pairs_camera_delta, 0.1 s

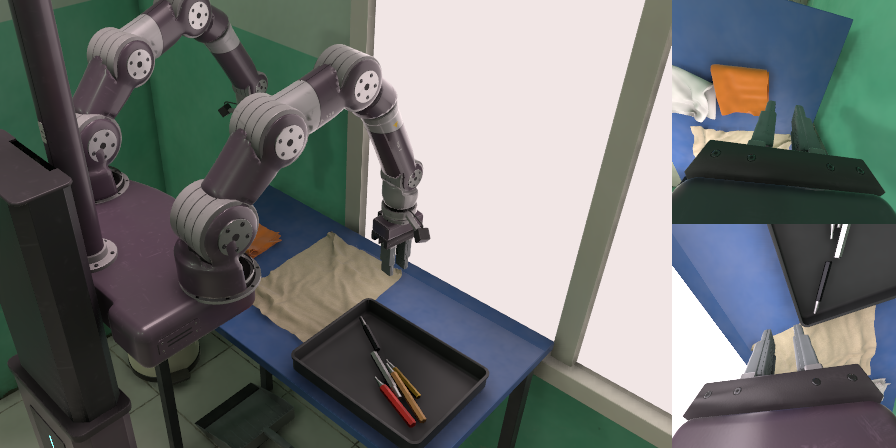R 121 84 1454, -1 82 57, -80 33 -50, 28. L -187 -143 1724, 3 78 62, 68 -47 56, 25. Base. Camera 1041, 1 -82 -58

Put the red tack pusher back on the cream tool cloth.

R: position x=+2 y=+18 z=-19 rotation rx=-0.1 ry=+0.4 rz=+0.3 | L: position x=+0 y=+0 z=+0 | base forward=+0 left=+0 turn_left=+0.0
